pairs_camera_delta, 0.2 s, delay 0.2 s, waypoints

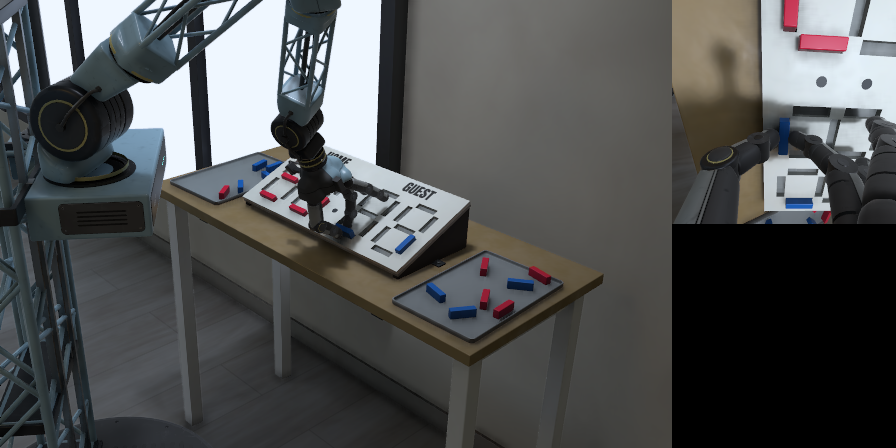R 11 1 1781, 32 72 61, 67 -63 39, 10, tips 0 -18 176, 30 110 168, 0 15 178, -30 111 168. Base. Camera 822, 1 -90 -43

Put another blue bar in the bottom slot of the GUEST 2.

position x=+2 y=+2 z=+0 rotation rx=+1.5 ry=-1.3 rz=+0.9 grip=-10 thumb thumb_x=+0 thumb_y=+4 thumb_z=-1 index index_x=+0 index_y=+0 index_z=+0 middle middle_x=+0 middle_y=-5 middle_z=-2 ring ring_x=+0 ring_y=+1 ring_z=+0 | base forward=+0 left=+0 turn_left=+0.1
